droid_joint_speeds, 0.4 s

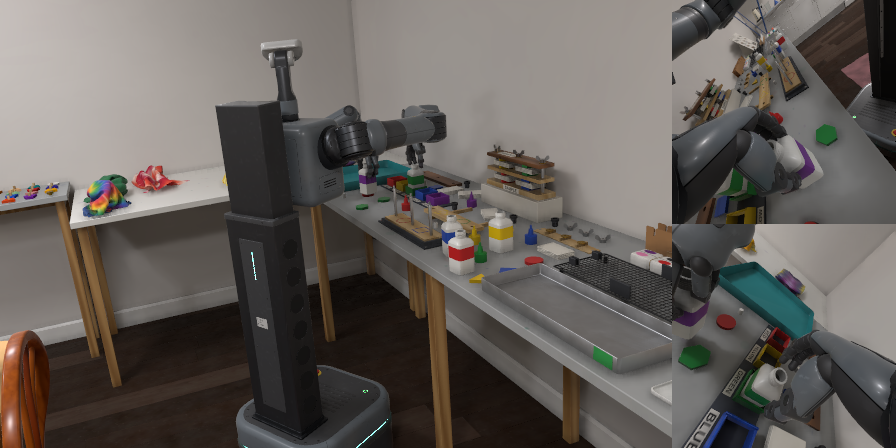R joints 81 39 -71 72 95 -52 -11, 706 -12 132, 1 0 -100, 54 84 0, 61, tips 17 7 124, 27 85 125, 6 85 125, -13 41 61. L joints 50 44 -31 92 99 -95 -59, 558 119 116, 0 0 -100, 33 95 0, 47, tips 17 -15 124, 26 -78 124, 6 -78 124, -13 -42 57. Torso joints 586. Base. Camera -1350 -1393 669, 71 64 -29, 64 -76 -10

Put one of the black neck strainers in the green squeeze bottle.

[-0.04, 0.61, -0.05, 0.68, -0.27, 0.06, 0.74, 0.59, 0.000, 0.015, -0.002, -0.002, -0.011, -0.002, 0.000, -0.012, -0.002, 0.000, 0.000, 0.000, 0.09, -0.21, -0.25, 0.23, -0.62, 0.64, 1.27, 0.67, 0.000, 0.000, 0.000, 0.000, 0.000, 0.000, 0.000, 0.000, 0.000, 0.000, 0.000, 0.000, 0.010, 0.000, 0.000, 0.000]
